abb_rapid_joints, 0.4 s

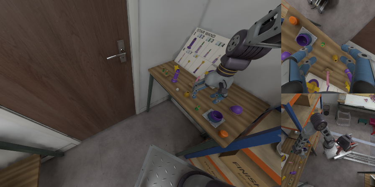R joints -9 11 127 0 42 -88, 696 60 946, -1 0 -100, -11 99 0, 76, tips 18 -49 147, 18 43 147, -18 43 147, -18 -42 147. Torso joints 362. Base. Head 26 52. Camera 297 223 1327, 56 27 -78, 44 -90 0
MoveAbsJ [-8.6,11.4,126.7,0.0,42.3,-87.9], vmax, fine, tool0;
g_MoveTo 75.9;
Set_thumb [18.4,-49.4,147.0];
Set_index [18.4,42.5,147.0];
Set_middle [-18.4,42.5,147.0];
Set_ring [-18.4,-42.5,147.0];
Set_torso [362.2];
Set_base [0.0,0.0,0.0];
Set_head [26.0,51.6];

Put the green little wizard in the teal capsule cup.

MoveAbsJ [-4.9,21.5,125.0,-0.1,33.6,-94.4], vmax, fine, tool0;
g_MoveTo 46.1;
Set_thumb [18.4,-35.6,147.0];
Set_index [18.4,24.1,147.0];
Set_middle [-18.4,24.1,147.0];
Set_ring [-18.4,-24.1,147.0];
